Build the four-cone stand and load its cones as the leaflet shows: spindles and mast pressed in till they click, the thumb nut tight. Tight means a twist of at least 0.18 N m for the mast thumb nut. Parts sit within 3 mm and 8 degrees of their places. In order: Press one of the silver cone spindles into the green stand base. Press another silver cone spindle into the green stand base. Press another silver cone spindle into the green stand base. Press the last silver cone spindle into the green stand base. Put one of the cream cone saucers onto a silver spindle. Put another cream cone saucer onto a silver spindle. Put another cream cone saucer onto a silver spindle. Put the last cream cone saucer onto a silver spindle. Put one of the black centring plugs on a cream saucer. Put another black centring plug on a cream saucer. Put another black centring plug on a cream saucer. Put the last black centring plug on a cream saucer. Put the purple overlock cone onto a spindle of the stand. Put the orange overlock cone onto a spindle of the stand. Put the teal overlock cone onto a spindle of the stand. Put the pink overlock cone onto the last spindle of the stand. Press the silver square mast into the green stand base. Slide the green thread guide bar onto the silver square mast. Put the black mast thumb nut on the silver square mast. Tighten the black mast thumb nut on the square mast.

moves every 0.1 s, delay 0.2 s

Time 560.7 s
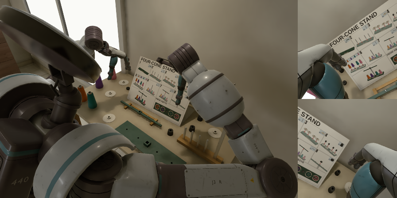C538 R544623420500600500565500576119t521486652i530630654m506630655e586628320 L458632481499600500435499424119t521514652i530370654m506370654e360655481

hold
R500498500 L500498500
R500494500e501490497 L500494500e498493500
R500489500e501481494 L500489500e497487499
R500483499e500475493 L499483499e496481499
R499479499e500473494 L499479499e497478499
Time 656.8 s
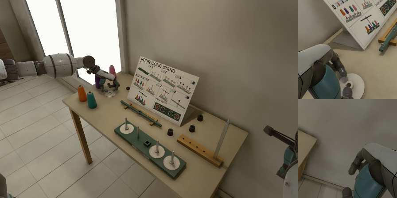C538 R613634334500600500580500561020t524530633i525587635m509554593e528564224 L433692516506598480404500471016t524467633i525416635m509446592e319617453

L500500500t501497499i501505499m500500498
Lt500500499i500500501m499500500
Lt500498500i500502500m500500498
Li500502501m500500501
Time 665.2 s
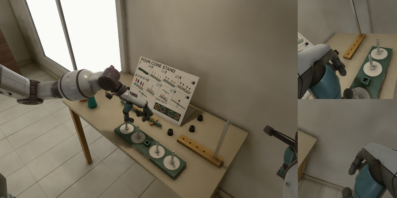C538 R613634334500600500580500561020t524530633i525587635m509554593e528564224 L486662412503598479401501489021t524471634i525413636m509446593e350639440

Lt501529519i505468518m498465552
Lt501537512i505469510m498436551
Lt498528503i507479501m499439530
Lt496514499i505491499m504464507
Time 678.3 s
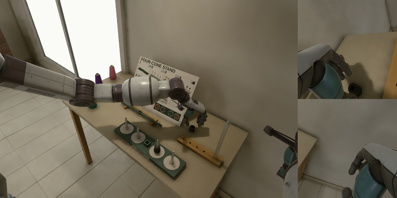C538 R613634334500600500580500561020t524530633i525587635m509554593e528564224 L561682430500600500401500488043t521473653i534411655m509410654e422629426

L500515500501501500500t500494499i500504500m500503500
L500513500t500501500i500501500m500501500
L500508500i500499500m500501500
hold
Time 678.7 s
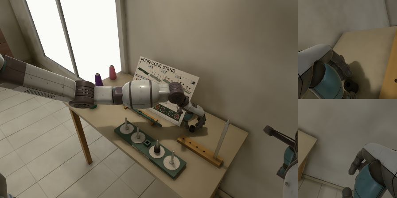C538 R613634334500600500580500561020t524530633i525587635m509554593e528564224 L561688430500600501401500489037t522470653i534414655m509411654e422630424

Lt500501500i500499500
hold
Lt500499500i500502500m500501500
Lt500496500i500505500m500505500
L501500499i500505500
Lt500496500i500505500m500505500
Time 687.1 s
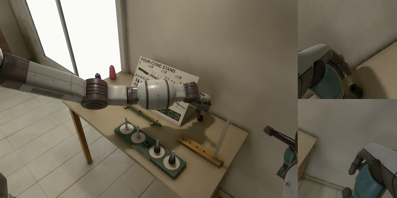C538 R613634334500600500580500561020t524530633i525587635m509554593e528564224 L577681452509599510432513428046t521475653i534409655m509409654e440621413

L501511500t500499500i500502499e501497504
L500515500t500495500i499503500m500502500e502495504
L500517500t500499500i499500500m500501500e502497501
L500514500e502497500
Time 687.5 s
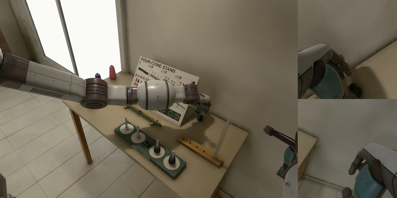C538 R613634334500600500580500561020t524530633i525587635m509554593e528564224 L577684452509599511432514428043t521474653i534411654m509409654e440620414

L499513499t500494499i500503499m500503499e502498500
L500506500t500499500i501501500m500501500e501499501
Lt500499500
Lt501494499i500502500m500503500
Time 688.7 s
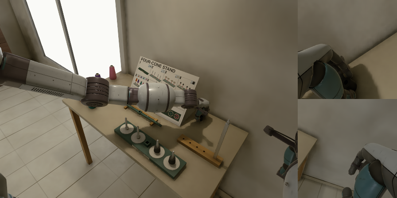C538 R613634334500600500580500561020t524530633i525587635m509554593e528564224 L577690452509599510432514428029t522466653i534417655m509417654e441619414

Li500499499m500505500
Lt500496499i500504499m500501500
Lt500489498i500507499m500501499
hold
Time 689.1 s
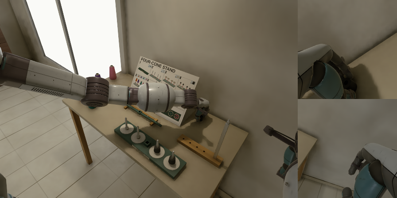C538 R613634334500600500580500561020t524530633i525587635m509554593e528564224 L577690452509599510432514428025t522467654i534420655m509422655e441619414

Lt501489497m500503498
L500499500t501489497i499507498m500504498
L499492498
L497484495500501500500t502489498i498507498
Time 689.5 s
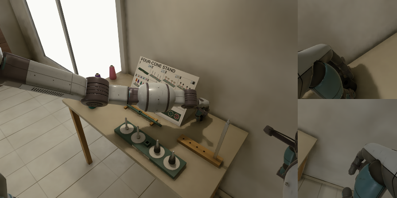C538 R613634334500600500580500561020t524530633i525587635m509554593e528564224 L577690452509599510432514428022t521464653i534422655m509422654e441619414

L490479485500505500500
L481479473500509500500t502488497i498508498m499504499
L472481464500513500500t502486496m499505498e459525520
L466481461499516500500t502485496i499509497e456522522
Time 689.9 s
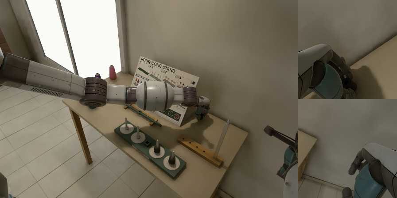C538 R613634334500600500580500561020t524530633i525587635m509554593e528564224 L576684449510599510430514430022t521464653i534422655m509422654e437621417

L462483461499517501500e455518521
L460484462499517501500e457515520
L458486465498517501500e457511521
L456486468498517501500e457507522
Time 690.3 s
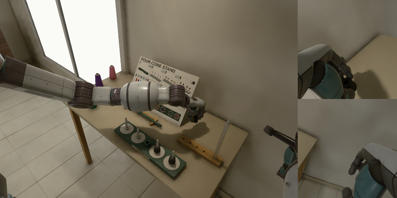C538 R613634334500600500580500561020t524530633i525587635m509554593e528564224 L562676434512599509417515446021t522464653i534422655m508423654e419631425

L454486472498517501500e457503523
L451487474498517501500e456500524
L449488477498517501500e455497525
L448486481499516501500e455493526
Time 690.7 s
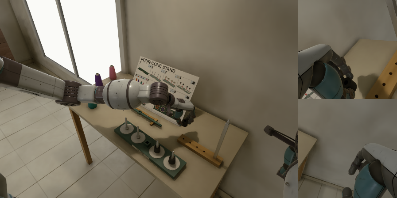C538 R613634334500600500580500561020t524530633i525587635m509554593e528564224 L544670420514599506407515468021t522464653i534422655m508423654e400635434

L447488485499516501500
L446489488498517501500
L445489492498517502500
L444490495498517502500
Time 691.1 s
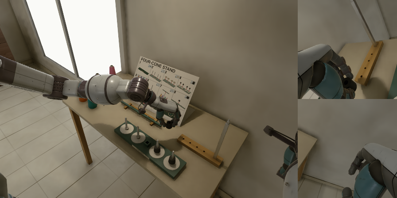C538 R613634334500600500580500561020t524530633i525587635m509554593e528564224 L522664412515599502402515490021t522464653i534422655m508423654e381633445

L445491498498517501500
L448494501498515501500
L459498503498511501500
L472502504499506501500e473482511
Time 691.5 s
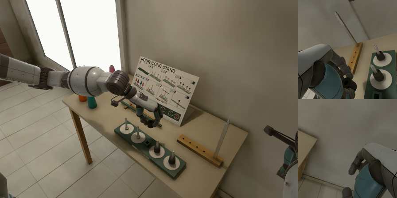C538 R613634334500600500580500561020t524530633i525587635m509554593e528564224 L498660409514599498402514514021t522464653i534422655m508423654e360625456

L487503503e487489506
hold
hold
L500500500
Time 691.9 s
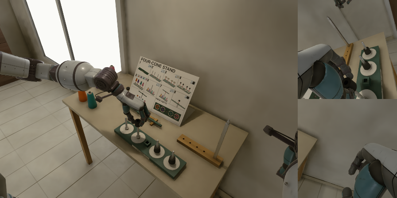C538 R613634334500600500580500561020t524530633i525587635m509554593e528564224 L485660410514599496404514524021t522464653i534422655m508423654e348617461

hold
L500502502498500502500
L500505502497500503500
L500509502
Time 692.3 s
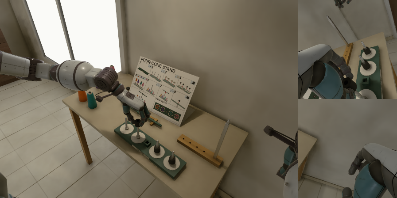C538 R613634334500600500580500561020t524530633i525587635m509554593e528564224 L486660410513599496404514524021t522464653i534422655m508423654e348617461

L500512500
L500518500
L500523500
L500530500
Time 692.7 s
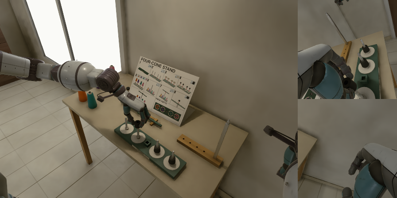C538 R613634334500600500580500561020t524530633i525587635m509554593e528564224 L485663411510599493403512523021t522464653i534422655m508423654e348617460

L500533500t501486496i498510497m500504499
L500530500
L500524500
L500514500
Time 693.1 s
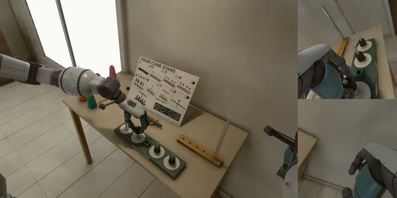C538 R613634334500600500580500561020t524530633i525587635m509554593e528564224 L485675411510599493403511524021t521464653i534422655m508423654e347621457

hold
hold
hold
Lt501489498i499508498m500503499
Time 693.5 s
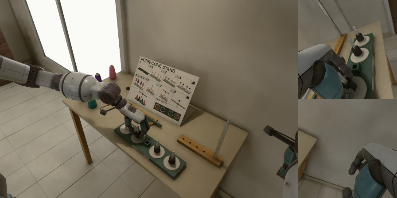C538 R613634334500600500580500561020t524530633i525587635m509554593e528564224 L486681411510599493404512523021t521464653i534422655m509423654e347623456

Lt500496499i500503499m500501499
L500499500t500501500i500499500m500499500
hold
Li500499500m500499500
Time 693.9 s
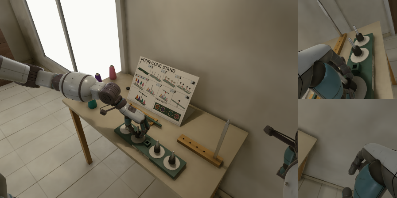C538 R613634334500600500580500561020t524530633i525587635m509554593e528564224 L486681411510599493403512523023t521465653i534422655m509422654e347623456

L500499500t500501500i500499500m500499500
L500491500t500503500i500497500m500497500
L500481500t500507500i499492500m500492500
L500471500t500509500i499490500m500490500
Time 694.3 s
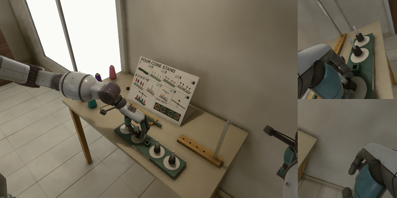C538 R613634334500600500580500561020t524530633i525587635m509554593e528564224 L485681411510599493403512523026t521466653i534419655m509421654e347623456

L500466500i500492500m500491501
L499464500t500503500
L496467501m500498500
L485471508
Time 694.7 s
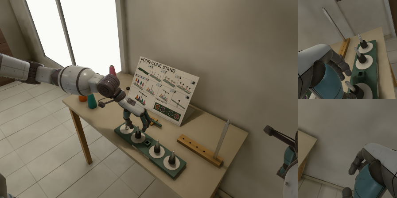C538 R613634334500600500580500561020t524530633i525587635m509554593e528564224 L485666411511599493404512523046t521475653i534409655m509409655e347619459

L472477514500499501500
L460484521500498501500e459468512
L454489525500497501500e451462511
L452493529500497501500
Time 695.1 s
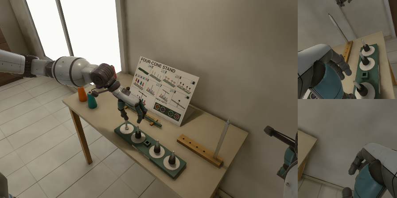C538 R613634334500600500580500561020t524530633i525587635m509554593e528564224 L477657415510599494403511523046t521475653i534409655m509409654e342613462

L453496531500497501500
L454497534500497501500
L456498535500497502500
L458500538500497502500
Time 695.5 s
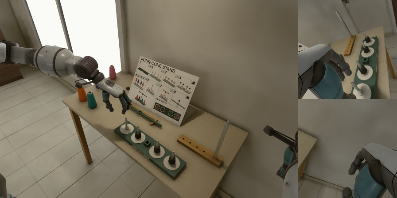C538 R613634334500600500580500561020t524530633i525587635m509554593e528564224 L458654428510599495402510518046t521475653i534409655m509409654e320596466

L460501540500497502500
L462502542500497502500
L465502544501497501500
L470504548501497501500
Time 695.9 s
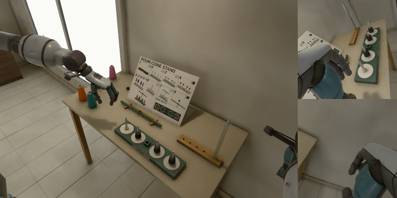C538 R613634334500600500580500561020t524530633i525587635m509554593e528564224 L440654444508600495401508514046t521475653i534409655m509409654e303575466

L474504550500496502500
L481505552500496502500
L486505554501497501500
L493507555501497501500
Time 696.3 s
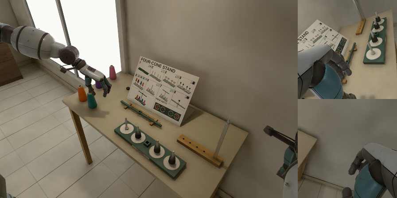C538 R613634333500600500580500561020t524530633i525587635m509554593e528564224 L428655465506600496401507509046t521475653i534409655m509409654e296560464

L500507556501497502500
L508508555501497502500
L514508555501496501500
L519509552501496501500e526533508
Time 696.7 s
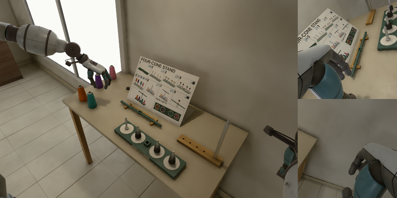C538 R613634334500600500580500561020t524530633i525587635m509554593e528564224 L427658488505600497400505505046t521475653i534409655m509409654e297562465

L524508551501496501500e533533510
L529508548501497502500
L532510546502497502500
L536510543502496501500
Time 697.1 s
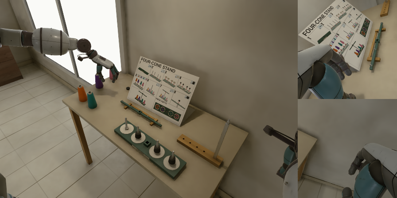C538 R613634334500600500580500561020t524530633i525587635m509554593e528564224 L435661510504600497400504499046t521475653i534409655m509409654e307576468

L538510541502496501500
L540511539502496502500
L542512538502496502500e560519507
L543514536502497502500e563514505
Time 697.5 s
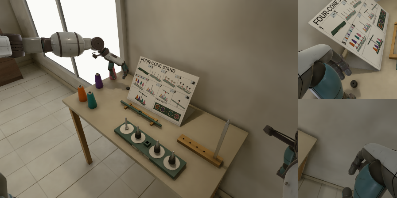C538 R613634334500600500580500561020t524530633i525587635m509554593e528564224 L450666528502600498400502495046t521475653i534409655m509409654e327590471

L544515534502497501500e566512502
L543518531503497501500e569510498
L539522527503497501500e568506495
L529522517502497501500
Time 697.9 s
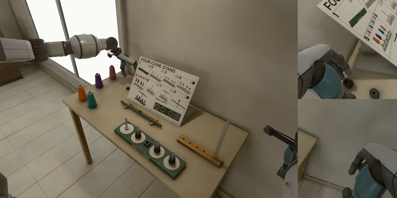C538 R613634334500600500580500560020t524530633i525587635m509554593e528564224 L468672543501600498400501491046t521475653i534409655m509409654e354597473

L517520509
L507512504
L502504502
hold
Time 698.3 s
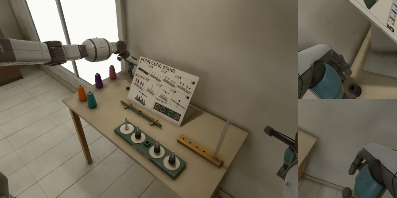C538 R613634334500600500580500561020t524530633i525587635m509554593e528564224 L478681549500600499401500488046t521475653i534409655m509409654e378599470

hold
L500506500t501497500i500503500m500501500
L500512500501501501500t501498500i500501500m501500500
L501516499t501494499i500503499m500502499
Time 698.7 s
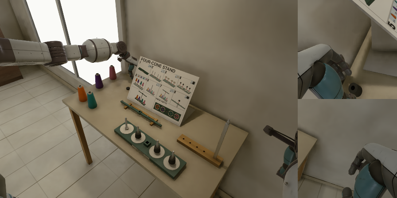C538 R613634334500600500580500561020t524530633i525587635m509554593e528564224 L478681549500600500401500488046t521475653i534409655m509409654e379599469

L501516499t500499500i500502500m500501500
L500515500i500501500m500500501
L500513500t500495499i499503500m500502500
L501508500t500499500i500501500m500501500
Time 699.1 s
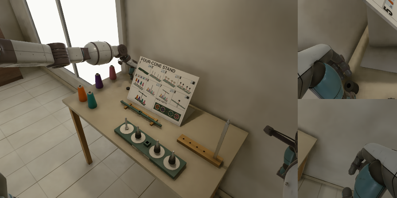C538 R613634334500600500580500561020t524530633i525587635m509554593e528564224 L478688549499600501401499489041t522472653i534412655m509410654e383602467

L500503500t500499500i500501500m500501500
Lt500502500m500502500
Lt500501500
Lt500500501i500502500
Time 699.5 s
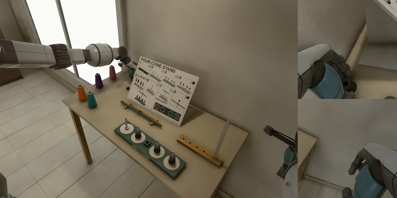C538 R613634334500600500580500561020t524530633i525587635m509554593e528564224 L478690549499600501401500489038t522470653i534413655m509411654e385602467

Lt500497500i500505500m500504500
L499501501t500496500i500505500m500505500
Lt500495500i500505500m500505500
Lt500496500i500505500m500505500
Lt500496500i500505500m500505500
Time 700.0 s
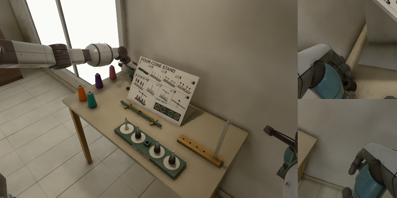C538 R613634334500600500580500561020t524530633i525587635m509554593e528564224 L478690549499600501401499489031t522469653i534417655m509416654e385602467

Lt500501500i500501500m500505500
Lm500505500
Lm500505500
Lt500495499i500503499m500500499
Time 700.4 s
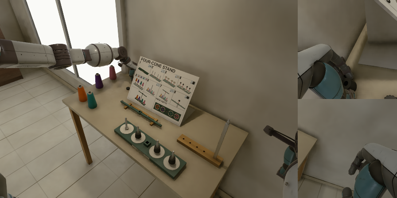C538 R613634334500600500580500561020t524530633i525587635m509554593e528564224 L478690549499600501401499489024t521466653i534421655m509422654e385602467

L500499500t500490498i499505499m500501499
L499491499t500489498
L497482498i499505499m500504499
L486475491500501500500t501491498m500504498
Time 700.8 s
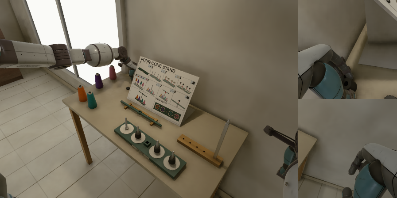C538 R613634334500600500580500561020t524530633i525587635m509554593e528564224 L478690549499600501401499489023t521466653i534422654m509423654e385602467

L475473482500502500500
L466474473499503500500t501490498i499506498m500505498e429492509
L463477467499504499500t501489497i499507498e430488506
L463482463499504499500t501487497m499505498
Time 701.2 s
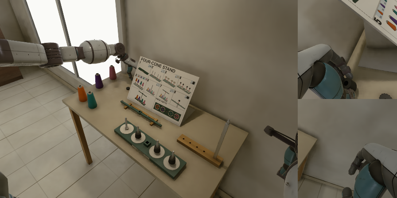C538 R613634334500600500580500561020t524530633i525587635m509554593e528564224 L473681546499600502401499490022t521465653i534422655m509424654e369601470

L465483461498504500500i499507498m499506498
L467486459498504500500
L469486458498504500500
L472487455498505500500
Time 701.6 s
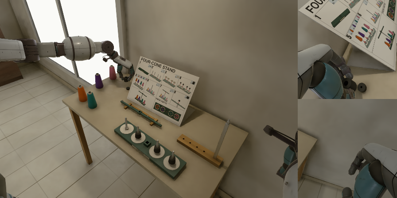C538 R613634334500600500580500561020t524530633i525587635m509554593e528564224 L458673531499600502400499495021t522464653i534422655m509424654e340596472

L475487453498505500500e459475496
L479488451498504500500e464474496
L483488449498504500500e469475495
L488489448498504500500
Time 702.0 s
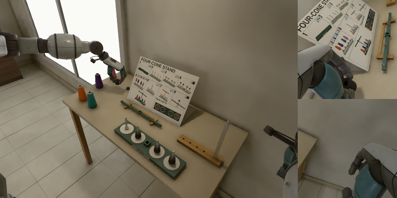C538 R613634334500600500580500561020t524530633i525587635m509554593e528564224 L446667512499600502400499501021t522464653i534422655m509424654e320587470

L492490447498504500500
L497491446498504500500
L503490447499504500500
L508491447499504500500
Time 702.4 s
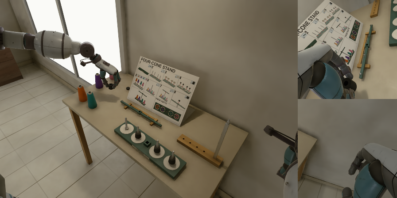C538 R613634334500600500580500561020t524530633i525587635m509554593e528564224 L439662491499600501400499506021t522464653i534422655m509424654e309577468

L513492447499504500500
L517492449499504500500
L521493450499504500500
L524495452499505500500
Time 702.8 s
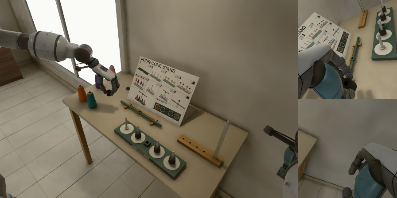C538 R613634334500600500580500561020t524530633i525587635m509554593e528564224 L442658468499600500401499512021t522464653i534422655m509424654e307576468

L528496453499505500500e526525504
L531497454499504500500
L533498456499504500500t500491498i499505499m500503499
L534502459499504500500
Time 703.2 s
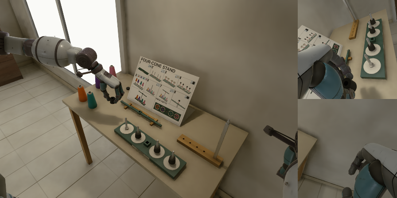C538 R613634334500600500580500561020t524530633i525587635m509554593e528564224 L451656447499600500402499519021t522464653i534422655m509424654e315585468

L533505464500503500500
L525509474500502499500i499506498
L516510484500501499500
L507508493m500504498
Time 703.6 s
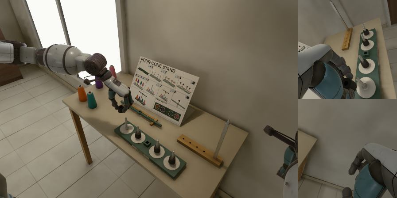C538 R613634334500600500580500561020t524530633i525587635m509554593e528564224 L467657428499600499403499524021t521464653i534422655m509424654e334602467

Lt500491498
hold
Lm500503499
L500501500
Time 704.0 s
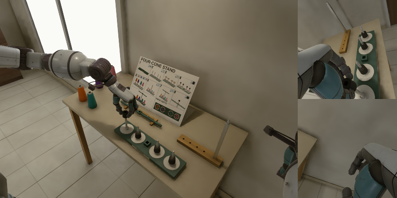C538 R613634334500600500580500561020t524530633i525587635m509554593e528564224 L469660426499600499403500524021t521465653i533422655m509424654e336604467

L500503501499500500500
L500505501
L500509501
L500513500
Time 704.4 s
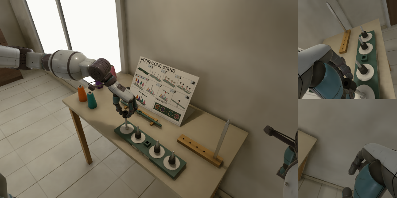C538 R613634334500600500580500561020t524530633i525587635m509554593e528564224 L469660426500600498403500524021t521465653i533422655m509424654e336604466

L499518500
L500522500
L500528500
L500533500
